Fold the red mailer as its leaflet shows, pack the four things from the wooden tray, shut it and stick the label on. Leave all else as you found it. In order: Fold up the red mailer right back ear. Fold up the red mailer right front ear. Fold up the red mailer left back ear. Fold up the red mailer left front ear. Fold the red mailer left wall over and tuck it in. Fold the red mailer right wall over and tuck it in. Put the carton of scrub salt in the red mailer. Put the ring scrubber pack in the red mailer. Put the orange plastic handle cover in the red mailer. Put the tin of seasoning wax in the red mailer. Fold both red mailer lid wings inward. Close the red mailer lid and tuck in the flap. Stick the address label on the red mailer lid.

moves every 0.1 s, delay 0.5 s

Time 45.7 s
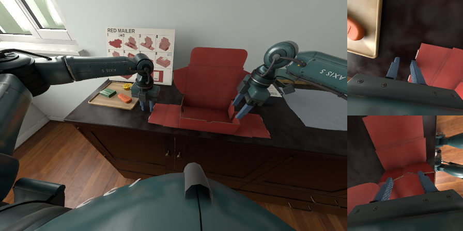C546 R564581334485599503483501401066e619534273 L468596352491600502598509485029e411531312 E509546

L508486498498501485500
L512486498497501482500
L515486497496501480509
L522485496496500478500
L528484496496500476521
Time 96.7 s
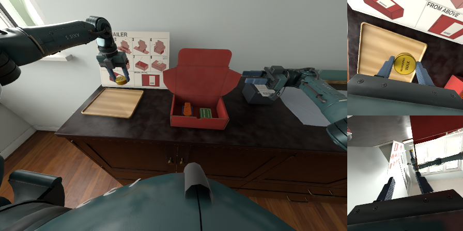C546 R578561367403507522478500403055e605551285 L440573378501599511600499498055e403519306 E509546

L556501460
L559501471500501500500
L564501483500502500500e547491518
L567501493499502500500e556493518
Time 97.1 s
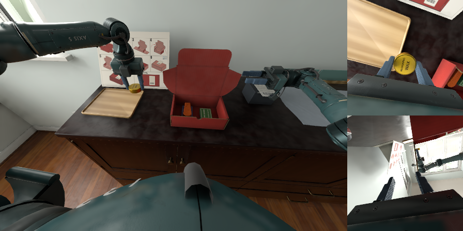C546 R578561367403507522478500403055e605551285 L462573360500599510600500498055e404516305 E509546

L568501497499503500500e560497515
L569502498500503499500e562502512
L569502498500503499500e563504507
L569501498500503499500
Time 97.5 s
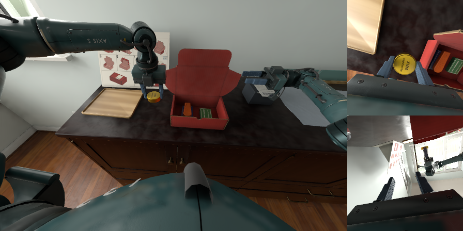C546 R578561367403507522478500403055e605551285 L486574347500599511600500497055e418512311 E509546

L566504498500503500500
L552518499
L534531500501501499500
L515525501501501499500
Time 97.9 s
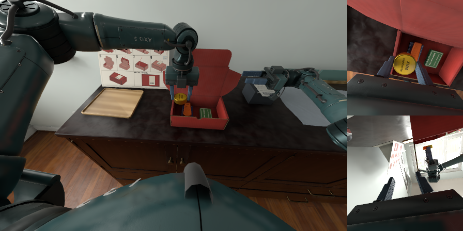C546 R578561367403507522478500403055e605551285 L515574346501600510600500493055e444512316 E509546

L504510501
hold
hold
hold
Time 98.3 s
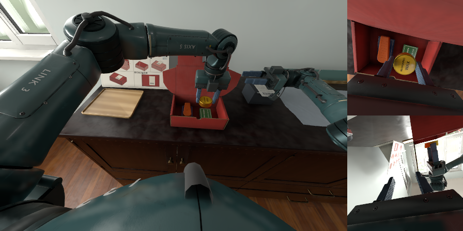C546 R578561367403507522478500403055e605551285 L536581345501600510600500490055e465519315 E509546

hold
L500513500
L500524500
L500525500
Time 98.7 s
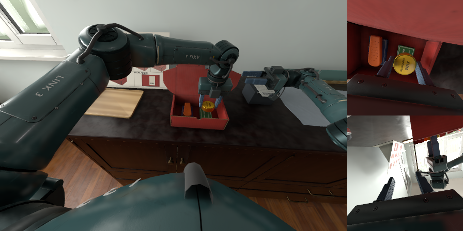C546 R578561367403507522478500403055e605551285 L537584345501599510599500489055e466520315 E509546

L501515500500500500516
L500507500
hold
hold
L500495500500500500497
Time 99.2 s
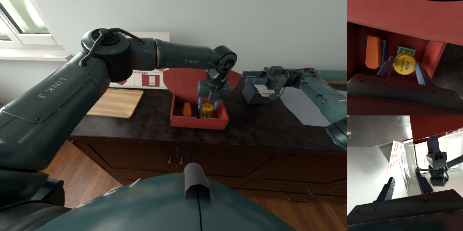C546 R578561367403507522478500403055e605551285 L537590346501599510599500489055e467524315 E509546

L499474500
L495453500499500499497
L481452499497497497500
L464467499494495495497
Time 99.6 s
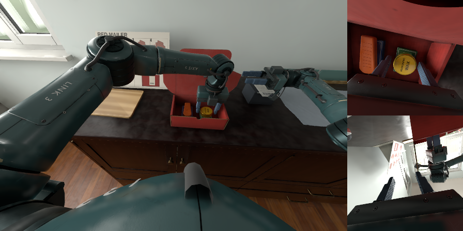C546 R578561367403507522478500403055e605551285 L537593346501599510599500489071e467525316 E509546

L448482499492492493500e439489505
L439491499491491491497
L435495499490490491500
L436496499489490491497
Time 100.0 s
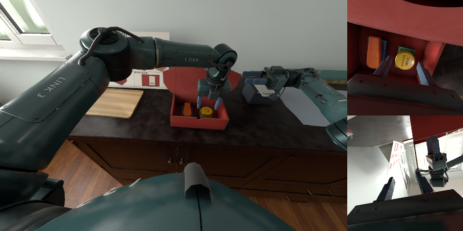C546 R578561367403507522478500403055e605551285 L536580346502600510599499490065e462518315 E509546

L440496500488489490500
L447496501487488488500
L460496504484485486500e456516485
L473495506482483484500e467517487
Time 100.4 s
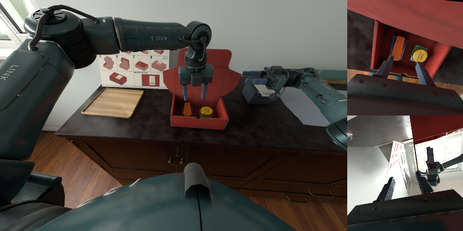C546 R578561367403507522478500403055e605551285 L514573345513599500599487502059e434516316 E509546

L482495508480481483500e476517490
L485494510480480482500
L486493511480480481500
L486493511479480480500
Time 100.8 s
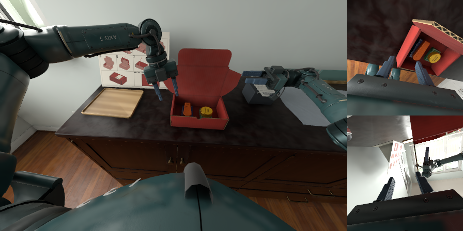C546 R578561367403507522478500403055e605551285 L491571345530595486594473522056e410522311 E509546

L487493512479479480500
L488493515480480481500
L493492521480480481500
L499491528480480481500
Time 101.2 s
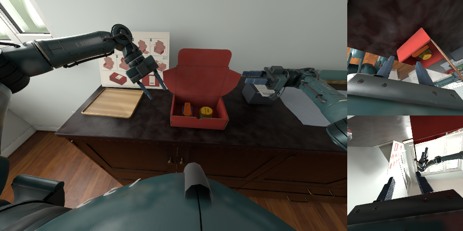C546 R578561367403507522478500403055e605551285 L483568349557578474575463554056e401530306 E509546

L505492534480480481500
L509492538480480481500
L510492541480480481500e512515508
L509492539481482483500
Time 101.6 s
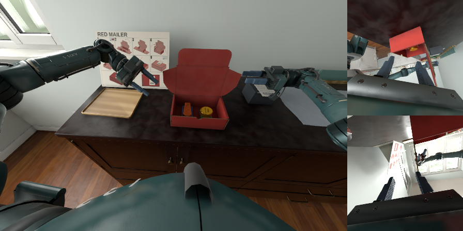C546 R578561367403507522478500403055e605551285 L478566354583550476544466583056e395538302 E509546

L505496525488488489500
L502498509
hold
hold
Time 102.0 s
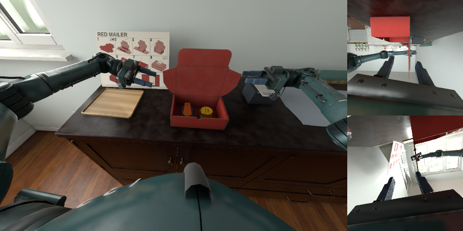C546 R578561367403507522478500403055e605551285 L480562369598520493510485598056e398546304 E509546

hold
hold
R493500500 L509501498
R487500499 L517503496
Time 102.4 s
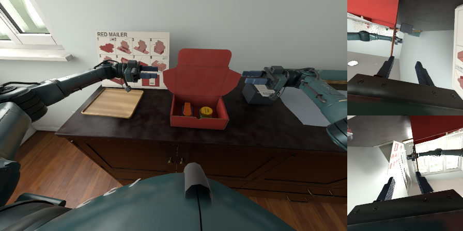C546 R578561367403507522478500403055e605551285 L481561377600507505495499600056e400548305 E509546

R485500499 L519502496
R486500499 L513501498
R487500500e505500496 L506500499
R489500500 L502500497
R493500500 L502500493
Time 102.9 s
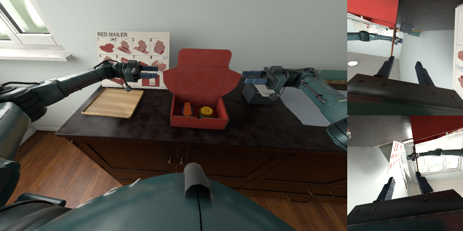C546 R576561367403507522478500402055e607552283 L484561377600507505495499600056e401548306 E509546

R494500498 L503500489500502500506
R494500495500499500500 L508500483500504500500
R492500491500498500507 L513501478500506500511
R488500485500496500500 L519501478500506500500
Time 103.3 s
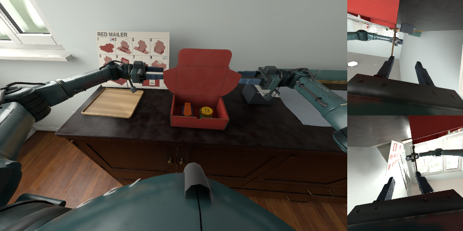C546 R571561367403507523477500403055e609552281 L488561376600507505495499600056e401549306 E509546

R482501482500494500511 L522501482500506500504
R478501483500494500500 L525502487500505500500
R476501487500494499504 L526502492500504501500
R475502492500495499500 L526502498500502501500e514499509
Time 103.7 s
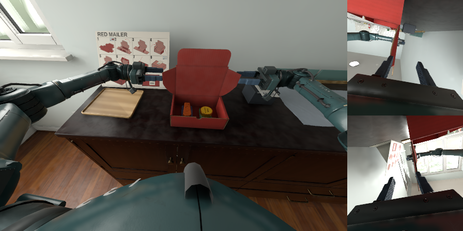C546 R570561366403507522478500402055e611553279 L489561371600507501499499600066e399549304 E509546

R474501497500496500500 L525500503500500500491e516497511
R475501502500497500500 L523500507
R476500507500499500491 L520500508500500500483
R479500511 L512500506
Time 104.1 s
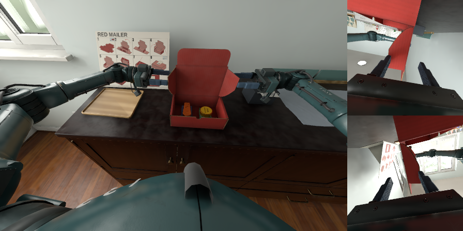C546 R563561359401507514486500401072e613555276 L497561364600506492508499600073e402550307 E509546

R482501512 L505500503
R489500509
hold
hold
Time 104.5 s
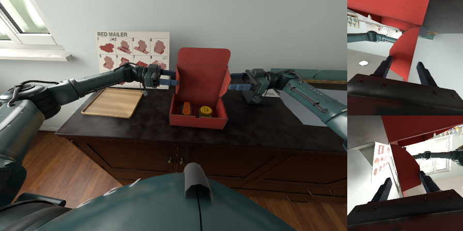C546 R553561358401507508492500400072e610555279 L507561365599506491509499600060e409549311 E509546

R500500500500500500488 L501500500501500500488
hold
hold
hold
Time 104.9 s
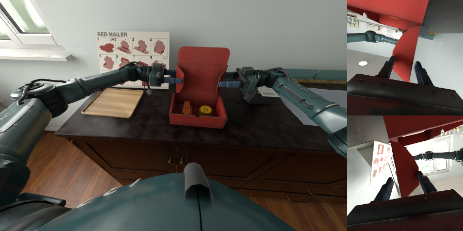C546 R547561362401507509491500400063e607555282 L509561366599506491509499600052e411549311 E509546

R500500501500500500489 L500500500500499500490
L500500500500499500490
L501500500500500500495
R499500500500501500497
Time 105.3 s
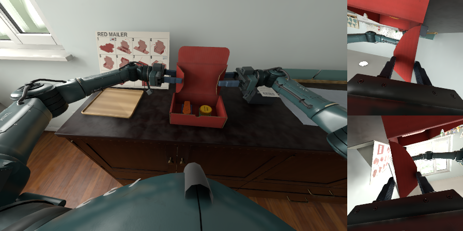C546 R547561362401507508492500400051e607555282 L509561366599507491509499600041e411549311 E509546

R499500500500501500488 L501500500500500500490
L500500499
R500500500500500500490 L500500499500500500490
R500500500500500500490 L500500498500500500490
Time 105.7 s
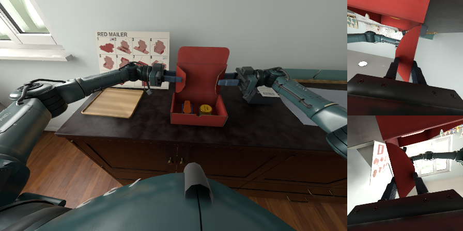C546 R547561362401507508492500400041e607555282 L509561366599507492508499600029e410549311 E509546

R500500499500500500487 L500500497500500500494
R500500498 L500500496500501500495
R499500497499500500494 L500500497
R499500496
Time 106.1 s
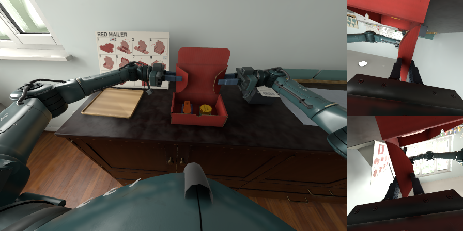C546 R547561362401507509491500400025e607555282 L509561366599507492508499600016e410549311 E509546

hold
R500500498500500500500 L500500500
hold
hold
